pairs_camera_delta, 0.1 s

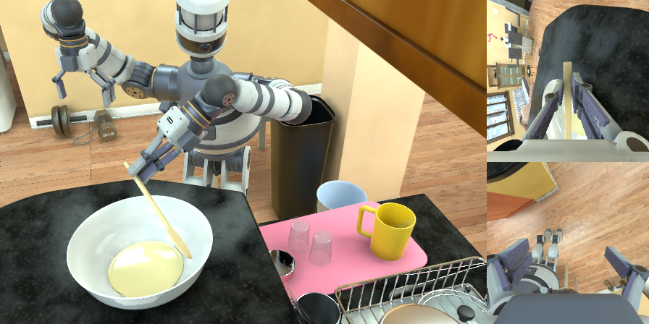R -406 -160 1192, 0 81 58, -98 -13 18, 120. L -212 17 940, -72 69 7, 42 36 84, 13. Camera 830, 0 -81 -58

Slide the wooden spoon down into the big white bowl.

R: position x=+0 y=+0 z=+0 | L: position x=+10 y=+12 z=+8 rotation rx=+0.1 ry=+0.1 rz=+0.0 grip=-13
